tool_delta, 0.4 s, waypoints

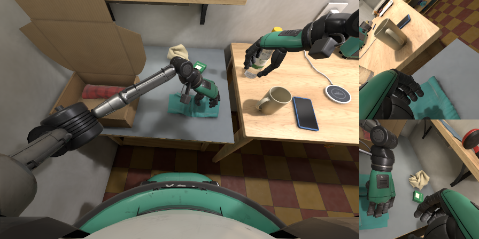R 238 312 340, -5 100 5, -67 -7 74, 30, tips 15 24 124, 21 69 125, 4 70 125, -12 70 122, -28 72 110. L 110 496 328, 1 100 6, -100 1 7, 36, tips 15 -21 124, 21 -73 125, 4 -72 125, -12 -73 122, -27 -74 109. Base. Head 0 55. Camera 543, 0 89 46, 100 0 0

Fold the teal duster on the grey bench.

R496492488501499500499t500500500i500500500m500500501r500500500l499499500 L483459525501507510499t500500500i500501500m500500500r500500500l500500500
